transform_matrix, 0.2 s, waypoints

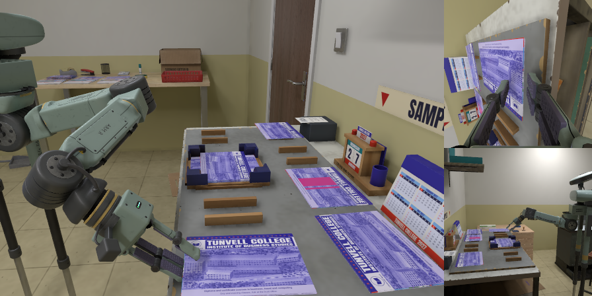R 821 -225 908, 72 26 -65, -61 -21 -76, 31. Base. Camera 1008 -608 1275, -27 89 -36, 96 29 0
matrix: 0.333 -0.610 0.719 0.821 -0.943 -0.212 0.257 -0.225 -0.004 -0.763 -0.646 0.908; gripper: 0.031
base: 0.000 0.000 0.000

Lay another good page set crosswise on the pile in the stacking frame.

matrix: 0.325 -0.603 0.729 0.829 -0.946 -0.203 0.254 -0.222 -0.005 -0.772 -0.636 0.910; gripper: 0.028
